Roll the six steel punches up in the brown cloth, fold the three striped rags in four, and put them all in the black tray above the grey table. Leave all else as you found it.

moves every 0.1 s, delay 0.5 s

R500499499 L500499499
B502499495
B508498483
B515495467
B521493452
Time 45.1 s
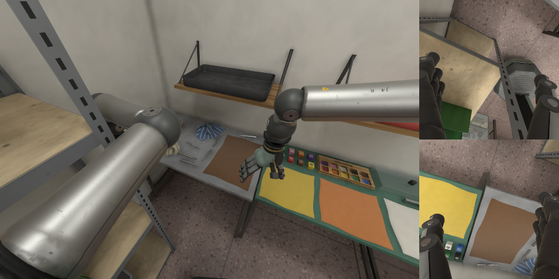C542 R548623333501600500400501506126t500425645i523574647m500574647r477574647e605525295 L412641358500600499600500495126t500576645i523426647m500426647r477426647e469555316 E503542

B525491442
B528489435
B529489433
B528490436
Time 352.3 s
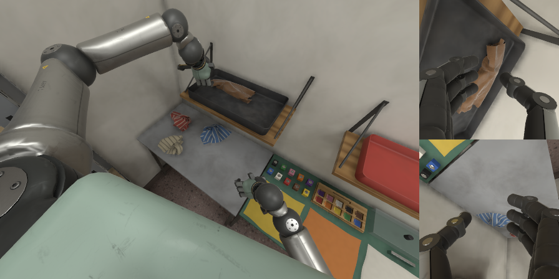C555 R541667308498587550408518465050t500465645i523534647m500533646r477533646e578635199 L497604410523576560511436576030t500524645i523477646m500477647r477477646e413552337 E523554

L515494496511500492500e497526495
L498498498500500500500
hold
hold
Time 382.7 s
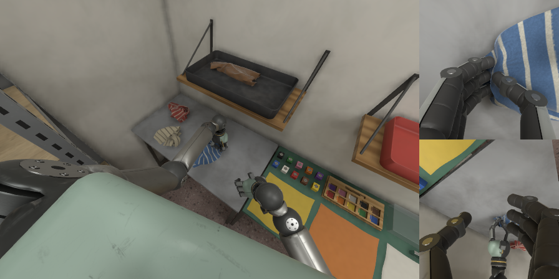C555 R541667309498587550408518465050t500465645i523534647m500533646r477533646e578635199 L514700376508600501401508486000t500512645i523498646m500495647r477501646e466626298 E523554

hold
hold
L498497497501500500500
L496490495503500500500
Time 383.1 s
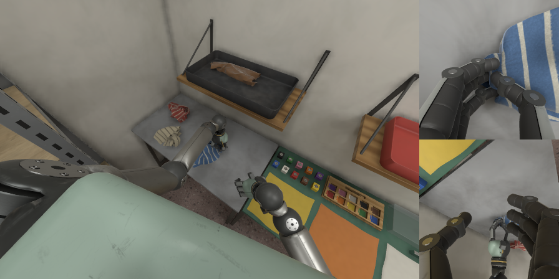C555 R541666309498587550408518465050t500465645i523534647m500533646r477533646e578635199 L514700376508600501401508486000t500511644i523505642m500494648r477509642e466626298 E523554

L495485496503500500500
L494484495503500501500
L493484495503500501500t500485492
L492483494503499500500
L489480491505498500500
L485476489508498500500
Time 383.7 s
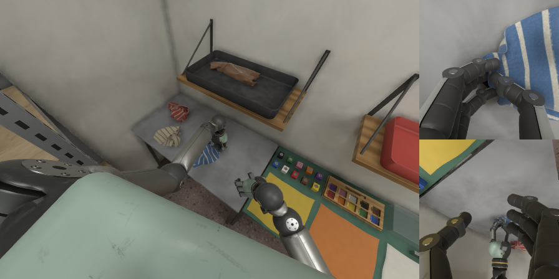C555 R541666309498587550408518465050t500465645i523534647m500533646r477533646e578635199 L513698374508600504401509486000t500508643i523505642m500492649r477510642e464628294 E523554

L483474488509498500500t500487493
L483475487508498500500
L485475488507498500500
L486472490507497499500
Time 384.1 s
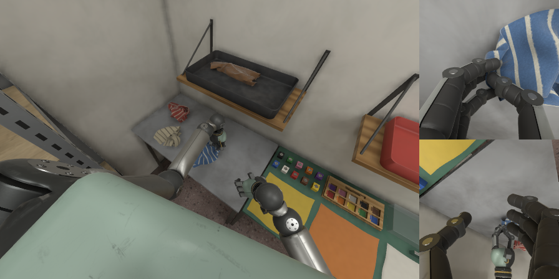C555 R541666309498587550408518465050t500465645i523534647m500533646r477533646e578635199 L510690372508599509402509485000t500506642i523505642m500491650r477510642e461632288 E523554

L487467493508497498500
L488463494509498497500
L490460495509498496500
L492458496509497496500
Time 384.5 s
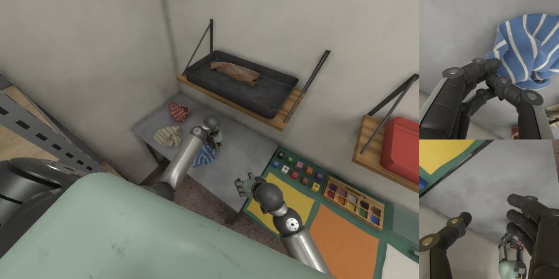C555 R541666309498587550408518465050t500465645i523534647m500533646r477533646e578635199 L503679368507597522402511483000t500505642i523505642m500490650r477510642e453636278 E523554

L493458498509497496500
L493458498509497496500
L495458499509498496500
L497458499510498496500
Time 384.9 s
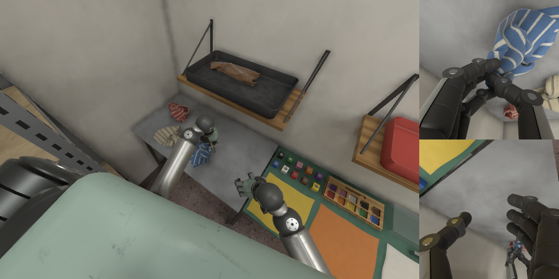C555 R541667309498587550408518465050t500465645i523534647m500533646r477533646e578635199 L497664365510593534403517481000t500505642i523505642m500490650r477510642e449638271 E523554

L499458499510498495500
L500458500509498495500
L501458500509498495500
L501460500509499495500
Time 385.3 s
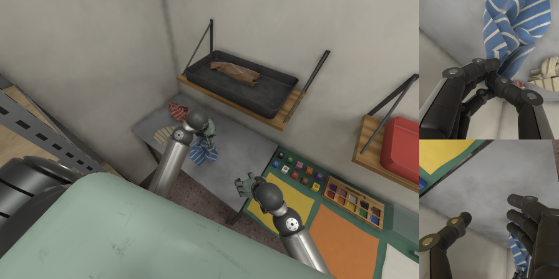C555 R541667309498587550408518465050t500465645i523534647m500533646r477533646e578635199 L495646364514587547406526480000t500505642i523505642m500490650r477510642e449638269 E523554

L500476500506499497500
L500491500
hold
hold
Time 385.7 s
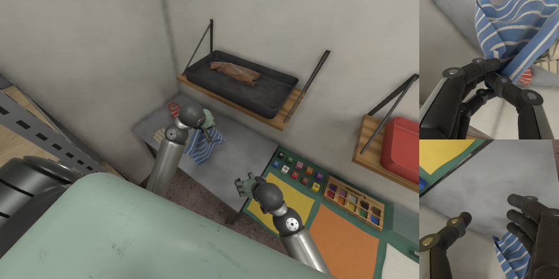C555 R541667309498587550408518465050t500465645i523534647m500533646r477533646e578635199 L494627365518578560408535482000t500505642i523505642m500490650r477510642e449638271 E523554

hold
hold
hold
hold
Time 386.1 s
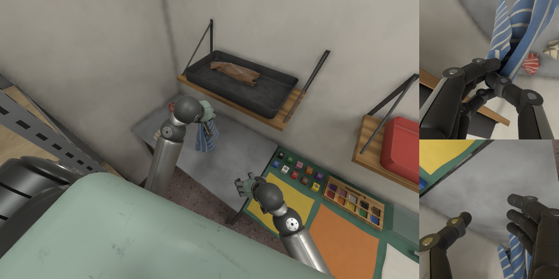C555 R541667309499587550408518465050t500465645i523534647m500533646r477533646e578635199 L495618365520573565410540483000t500505642i523505642m500490650r477510642e449637273 E523554

hold
hold
hold
hold
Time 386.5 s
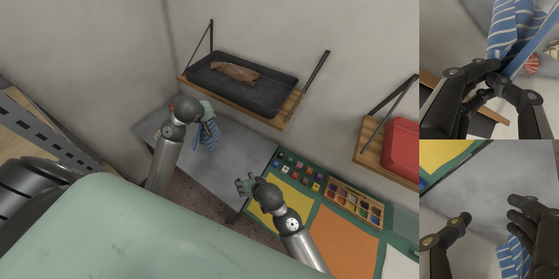C555 R541667309498587550408518465050t500465645i523534647m500533646r477533646e578635199 L495618365520573565410540483000t500505642i523505642m500490650r477510642e449637273 E523554

hold
hold
hold
hold
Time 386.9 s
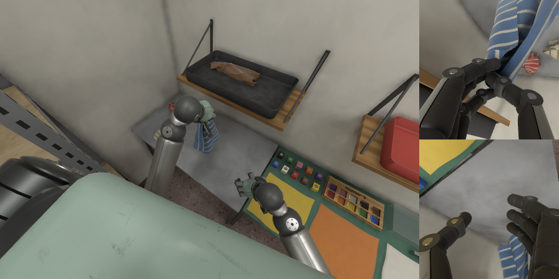C555 R541667309499587550408518465050t500465645i523534647m500533646r477533646e578635199 L495618365520573565410540483000t500505642i523505642m500490650r477510642e449637273 E523554

hold
hold
hold
hold
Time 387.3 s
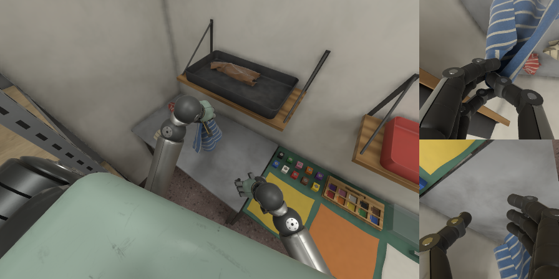C555 R541667309498587550408518465050t500465645i523534647m500533646r477533646e578635199 L495618365520573565410540483000t500505642i523505642m500490650r477510642e449637273 E523554

hold
hold
hold
hold
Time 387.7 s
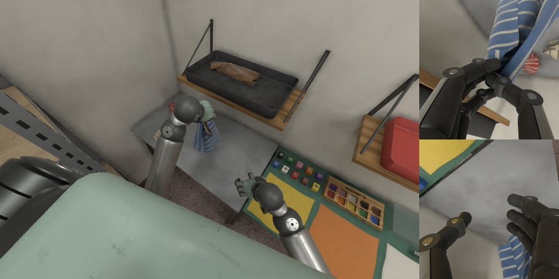C555 R541667309498587550408518465050t500465645i523534647m500533646r477533646e578635199 L495618365520573565410540483000t500505642i523505642m500490650r477510642e449637273 E523554

hold
hold
hold
hold
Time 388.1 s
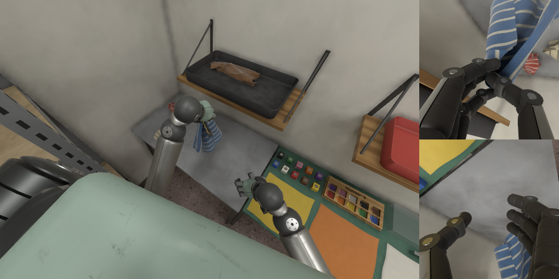C555 R541667309498587550408518465050t500465645i523534647m500533646r477533646e578635199 L495618365520573565410540483000t500505642i523505642m500490650r477510642e449637273 E523554

hold
hold
hold
hold
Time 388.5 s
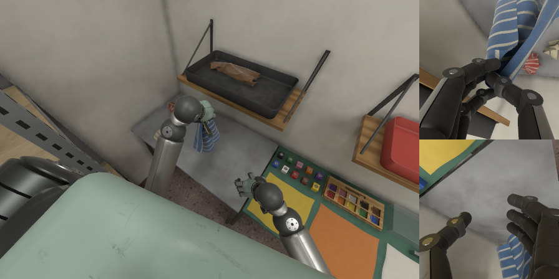C555 R541667309498587550408518465050t500465645i523534647m500533646r477533646e578635199 L495618365520573565410540483000t500505642i523505642m500490650r477510642e449637273 E523554

hold
hold
hold
hold
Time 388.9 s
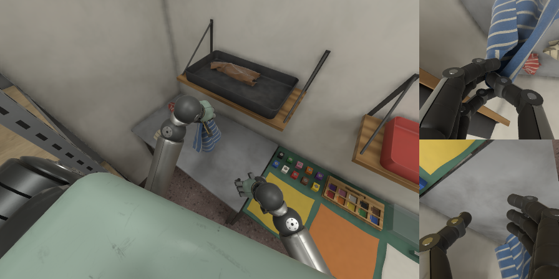C555 R541667309498587550408518465050t500465645i523534647m500533646r477533646e578635199 L495618365520573565410540483000t500505642i523505642m500490650r477510642e449637273 E523554

hold
hold
hold
hold
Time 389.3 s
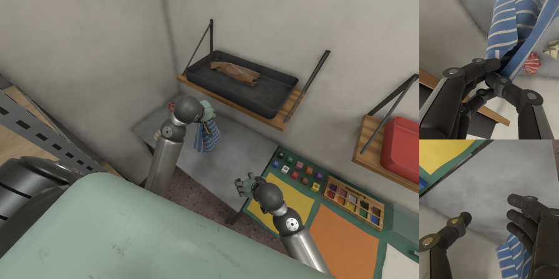C555 R541667309498587550408518465050t500465645i523534647m500533646r477533646e578635199 L495618365520573565410540483000t500505642i523505642m500490650r477510642e449637273 E523554

hold
hold
hold
hold
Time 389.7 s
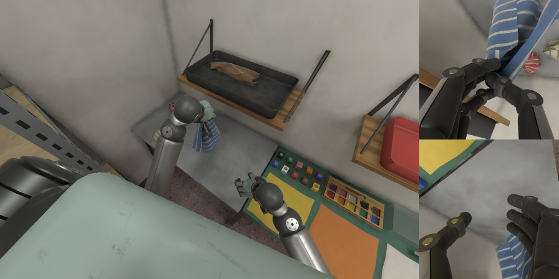C555 R541667309498587550408518465050t500465645i523534647m500533646r477533646e578635199 L495618365520573565410540483000t500505642i523505642m500490650r477510642e449637273 E523554

hold
hold
hold
R496500501502500501500t500498500i500501500m500502500r500502500 L500499498499497496500
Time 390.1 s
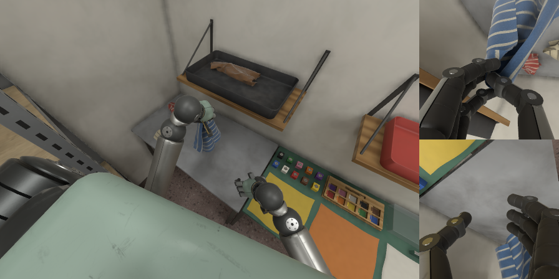C555 R541667309498587550408518465050t500465645i523534647m500533646r477533646e578635199 L495618365520573565410540483000t500505642i523505642m500490650r477510642e449637273 E523554

R493501503504500502500t500495500i500505500m500506500r500505500 L500499498498494493500
R492501503505500503500t500491500i500508500m500509500r500509500 L501499498498492493500
R492501503505499503500t500489500i500511500m500511500r500511500 L501499499498492493500m500519491
R492502503505499503500t500488500i500511500m500511500r500511500 L500499499498492493500
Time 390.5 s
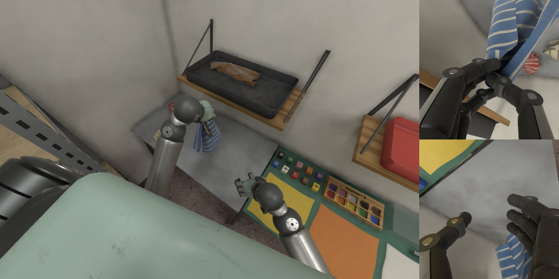C555 R541667309498587550408518465050t500465645i523534647m500533646r477533646e578635199 L495618365520573565410540483000t500505642i523505642m500490650r477510642e449637273 E523554

R492501503505500503500 L500500498497492493500
R492501503505500503500 L500499498498492493500
R492501503506499503500 L501499498498492492500
R491502503506499503500e512495506 L500499498498492492500
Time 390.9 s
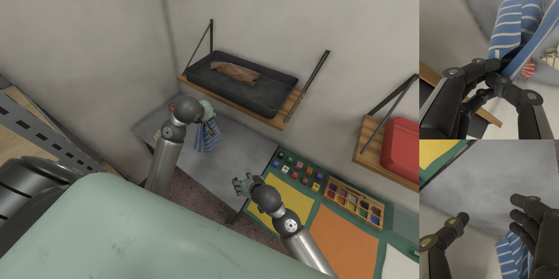C555 R538667311495583555407517466064t500459645i523540647m500540646r477540647e585633201 L495618365521573565417548473000t500505642i523505642m500490650r477510642e448638273 E523554

R492502502505500502500e509496506 L500499498498492493500
R492501502505500502500e504498503 L500499499498492493500
R491501503505499503500e501499501 L500499499497492493500
R492502503505499503500 L501500498497492493500
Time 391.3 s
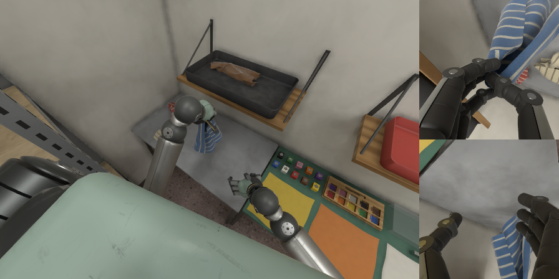C555 R534668312491578562407515467079t500451645i523548647m500548646r477547647e592630203 L495618364521573565427556461000t500505642i523505642m500490650r477510642e447637273 E523554

R492502503505500503500 L501499498498492493500
R492501503505500503500 L500499499498492493500
R491501503505499503500 L500499499498492492500
R492502503505499502500 L500499498498493493500
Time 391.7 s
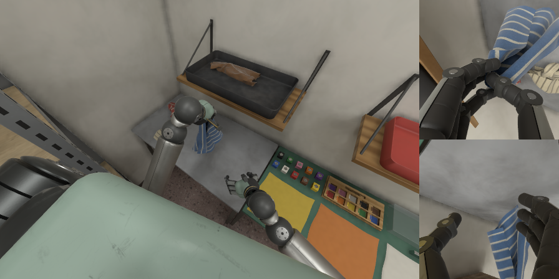C555 R531669314487573567406514467080t500451645i523548647m500548646r477548647e594629205 L496618364521573565439562450000t500505642i523505642m500490650r477510642e445637274 E523554

R493501503505500502500 L501499498498493493500
R492501502505500503500 L501499498498492493500
R492502503505500503500 L500500498498492493500
R492502503505500503500 L500499499498492493500
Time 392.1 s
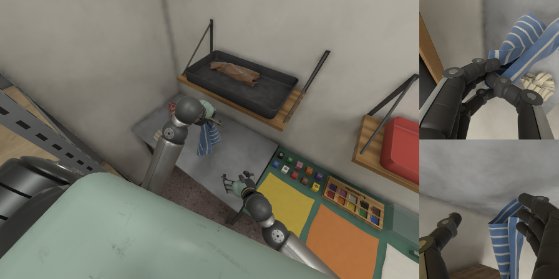C555 R527670316484567572406512468080t500450645i523548647m500548646r477548647e593630205 L496618364522573565453566441000t500505642i523505642m500490650r477510642e444637274 E523554

R493501503505500502500 L500499499498493493500
R495501501503499501500 L500499499498495495500
hold
R500499499 L500499499500500500500
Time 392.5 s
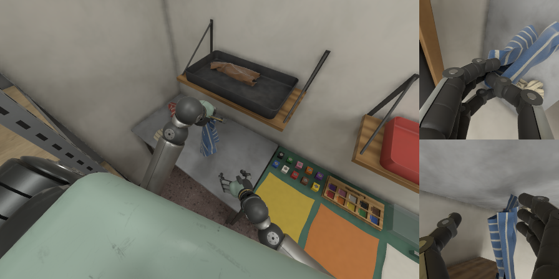C555 R524671318481561577406510468080t500450645i523548647m500548646r477548647e591630204 L497619364522573565467568434000t500505642i523505642m500490650r477510642e442637275 E523554

hold
hold
hold
hold
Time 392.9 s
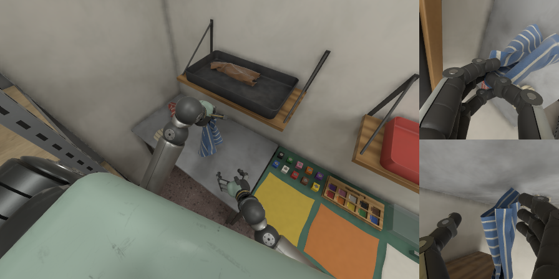C555 R522671319479557579406510468080t500450645i523548647m500548646r477548647e590631204 L497618364522573565477568430000t500505642i523505642m500490650r477510642e442637275 E523554

hold
hold
hold
hold
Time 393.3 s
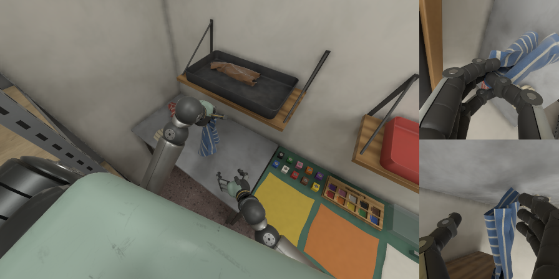C555 R522671319479557579406510468080t500450645i523548647m500548646r477548647e590631204 L497619364522573565477568431000t500505642i523505642m500490650r477510642e442637275 E523554

hold
hold
hold
hold
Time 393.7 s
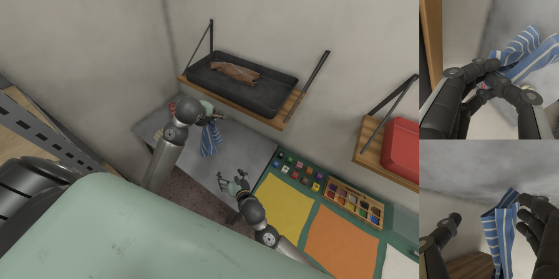C555 R522671319479557579406510468080t500450645i523548647m500548646r477548647e590631204 L497619364522573565477568431000t500505642i523505642m500490650r477510642e442637275 E523554

hold
hold
hold
hold
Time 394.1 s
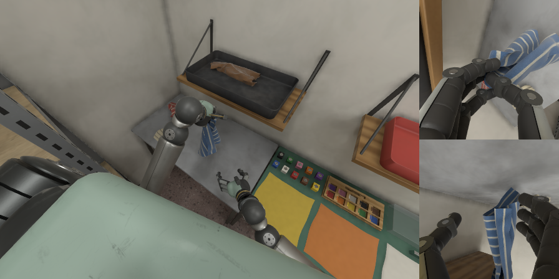C555 R522671319479557579406510468080t500450645i523548647m500548646r477548647e590631204 L497619364522573565477568431000t500505642i523505642m500490650r477510642e442637275 E523554

hold
hold
hold
hold
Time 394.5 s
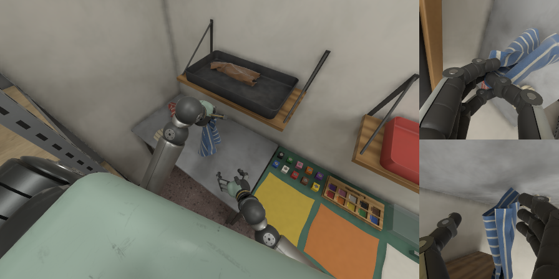C555 R522671319479557579406510468080t500450645i523548647m500548646r477548647e590631204 L497619364522573565477568431000t500505642i523505642m500490650r477510642e442637275 E523554

hold
hold
hold
hold
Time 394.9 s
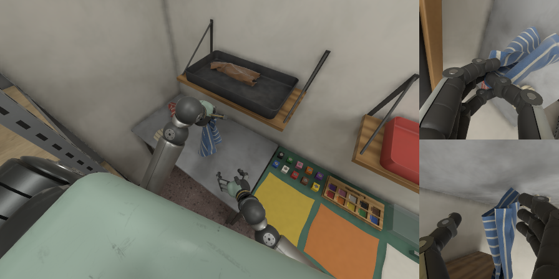C555 R522671319479557579406510468080t500450645i523548647m500548646r477548647e590631204 L497619364522573565477568431000t500505642i523505642m500490650r477510642e442637275 E523554

hold
hold
hold
hold
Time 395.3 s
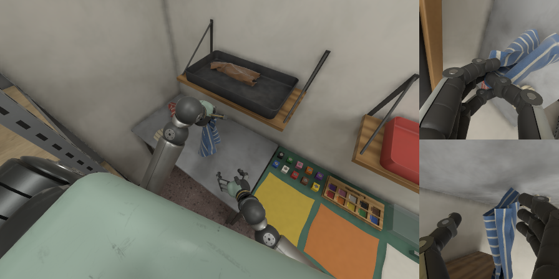C555 R522671319479557579406510468080t500450645i523548647m500548646r477548647e590631204 L497619364522573565477568431000t500505642i523505642m500490650r477510642e442637275 E523554

hold
hold
hold
hold
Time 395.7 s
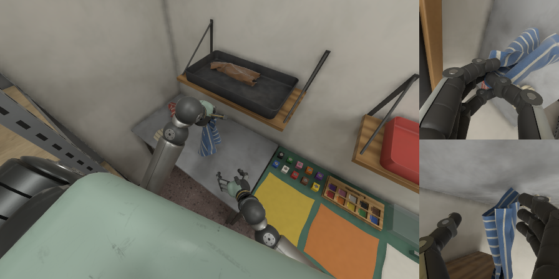C555 R522671319479557579406510468080t500450645i523548647m500548646r477548647e590631204 L497619364522573565477568431000t500505642i523505642m500490650r477510642e442637275 E523554

hold
hold
hold
hold
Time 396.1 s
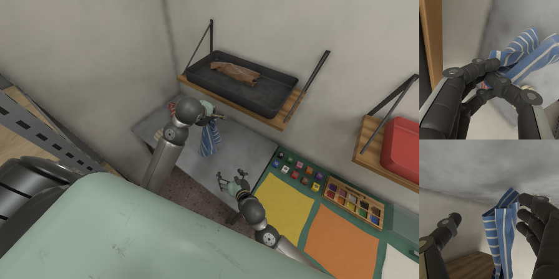C555 R522671319479557579406510468080t500450645i523548647m500548646r477548647e590631204 L497619364522573565477568431000t500505642i523505642m500490650r477510642e442637275 E523554

hold
hold
hold
hold
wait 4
